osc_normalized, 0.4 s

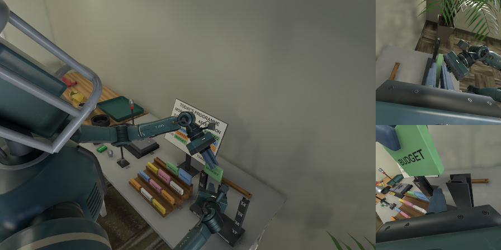R 565 38 199, 56 78 -29, 76 -62 -20, 0. L 565 45 316, 22 -73 -65, -96 -29 0, 11. Base. Camera 135 -445 897, 44 72 -54, 87 -48 6

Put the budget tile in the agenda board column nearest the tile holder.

[0.001, -0.005, -0.004, 0.000, 0.000, 0.000, 0.98, 0.034, 0.005, -0.151, 0.000, 0.000, 0.000, 1.00, 0.000, 0.000, 0.000]
